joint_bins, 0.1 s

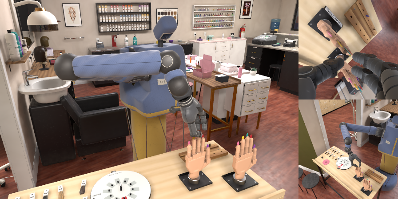R joints 117 55 -104 106 -68 36 26, 728 -230 290, -4 50 -86, -56 70 44, 15, tips 0 -20 177, 15 18 178, -15 17 178. Torso joints 660. Base. Camera 1357 -831 767, -81 45 -36, 50 87 -2

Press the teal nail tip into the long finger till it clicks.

126 131 130 130 132 124 135 25 128 128 128 128 128 128 128 128 128 128 128 128 128
